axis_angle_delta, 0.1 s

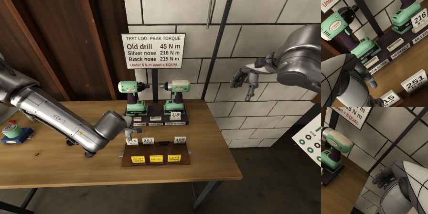R 569 -356 1243, 0 1 -100, 100 0 0, 82, tips 11 2 134, 25 100 136, 7 100 136, -11 100 131. L 531 131 1020, 1 0 -100, -100 1 -1, 13, tips 15 -30 134, 16 -72 135, 7 -47 80, -11 -43 71. Base. Camera 139 -4 1536, 76 -3 -65, -4 -100 0

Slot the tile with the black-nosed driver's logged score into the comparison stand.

right position: 0.1 -0.1 -0.1; gripper: 8.2; thumb: 0.0 0.0 0.0; middle: 0.0 0.1 0.0; ring: 0.0 0.1 0.0
left position: -0.1 0.0 -0.9; rotation: 0.58 0.80 0.14 0.2; gripper: 1.4; thumb: 0.0 0.0 0.0; index: 0.0 0.0 0.0; middle: 0.0 0.0 0.0; ring: 0.0 0.0 0.0
base: 0.0 0.0 0.0
